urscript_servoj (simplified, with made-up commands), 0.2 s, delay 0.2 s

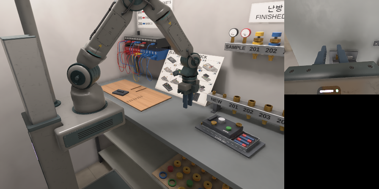R joints 50 35 18 111 -18 36 -111, 445 -277 104, 0 -1 -100, 100 2 0, 28. Torso joints 545. Base. Camera -220 -750 511, 57 72 -40, 77 -64 -5
servoj([0.8699, 0.6060, 0.3144, 1.9431, -0.3093, 0.6355, -1.9460])
rq_move(190)
set_torso([0.545])
set_base([0.000, 0.000, 0.0000])

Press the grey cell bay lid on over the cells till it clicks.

servoj([0.7064, 0.5047, 0.3331, 2.1439, -0.3151, 0.5434, -1.7769])
set_base([0.000, 0.000, -0.0001])
